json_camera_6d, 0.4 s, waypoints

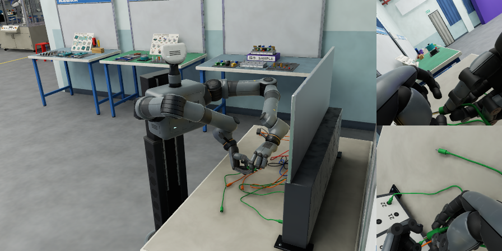R 283 186 1526, 82 27 -50, -26 96 9, 0, tips 17 41 121, 25 62 125, 6 50 121, -14 43 56. L 296 195 1504, -23 96 16, 53 -1 85, 15, tips 18 -24 108, 26 -68 109, 6 -43 74, -13 -40 66. Base. Camera 921, -6 -92 -39
{"right": {"position": [0.283, 0.186, 1.526], "rotation": [-0.506, -0.053, -0.861, -0.259, 0.962, 0.093], "gripper": 0.000, "thumb": [0.017, 0.041, 0.121], "index": [0.025, 0.062, 0.125], "middle": [0.006, 0.050, 0.121], "ring": [-0.014, 0.043, 0.056]}, "left": {"position": [0.296, 0.195, 1.504], "rotation": [-0.817, -0.280, 0.504, 0.528, -0.011, 0.849], "gripper": 0.015, "thumb": [0.018, -0.024, 0.108], "index": [0.026, -0.068, 0.109], "middle": [0.006, -0.043, 0.074], "ring": [-0.013, -0.040, 0.066]}, "base": [0.000, 0.000, 0.000]}

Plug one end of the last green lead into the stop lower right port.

{"right": {"position": [0.289, 0.185, 1.517], "rotation": [-0.477, -0.073, -0.876, -0.273, 0.960, 0.068], "gripper": 0.000, "thumb": [0.021, 0.066, 0.109], "index": [0.023, 0.043, 0.118], "middle": [0.006, 0.044, 0.117], "ring": [-0.013, 0.043, 0.056]}, "left": {"position": [0.340, 0.162, 1.524], "rotation": [-0.851, -0.254, 0.459, 0.492, -0.081, 0.867], "gripper": 0.014, "thumb": [0.017, -0.025, 0.108], "index": [0.026, -0.068, 0.109], "middle": [0.006, -0.043, 0.075], "ring": [-0.013, -0.040, 0.067]}, "base": [0.000, 0.000, 0.000]}
